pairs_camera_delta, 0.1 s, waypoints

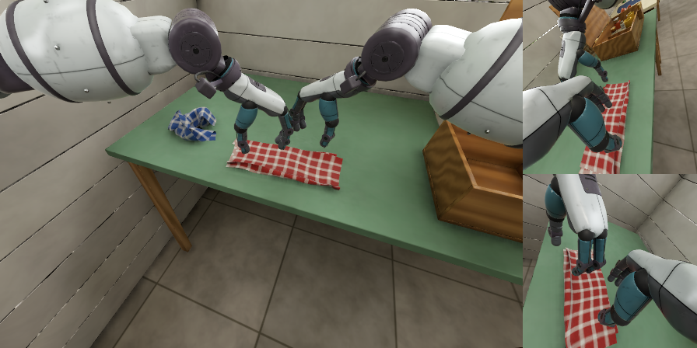R 132 -111 557, 0 69 72, -60 -58 56, 70, tips 21 13 153, 30 103 154, 6 103 154. L 6 -74 520, -1 70 72, -96 19 -19, 70, tips 21 -13 153, 30 -103 155, 5 -103 155. Base. Camera 443, 0 -69 -72

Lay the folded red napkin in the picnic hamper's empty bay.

R: position x=-9 y=-21 z=+10 rotation rx=+0.0 ry=-6.6 rz=-6.8 grip=+1 thumb thumb_x=+0 thumb_y=+0 thumb_z=+0 index index_x=+0 index_y=+0 index_z=+0 middle middle_x=-1 middle_y=+0 middle_z=+0 | L: position x=+16 y=-5 z=-6 rotation rx=+0.0 ry=+6.6 rz=+6.8 grip=-1 thumb thumb_x=+0 thumb_y=+0 thumb_z=+0 index index_x=+0 index_y=+0 index_z=+0 middle middle_x=+0 middle_y=+0 middle_z=+0 | base forward=+0 left=+0 turn_left=+0.0
